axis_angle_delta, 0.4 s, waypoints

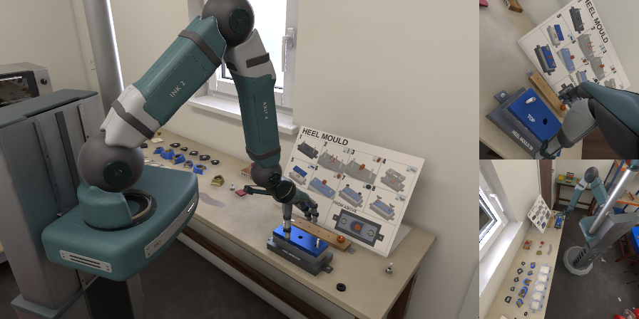R 364 343 98, 21 -9 -97, 42 91 0, 96, tips 15 -13 123, 24 105 124, 6 106 125. Base. Camera 479 -449 682, -31 85 -43, 94 34 -2

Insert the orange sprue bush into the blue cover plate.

position: 1.8 1.3 -0.1; rotation: 0.12 0.41 -0.91 1.7; gripper: 8.2; thumb: 0.0 1.7 0.2; index: 0.0 -1.4 0.1; middle: 0.0 -1.2 0.0
base: 0.0 0.0 0.0
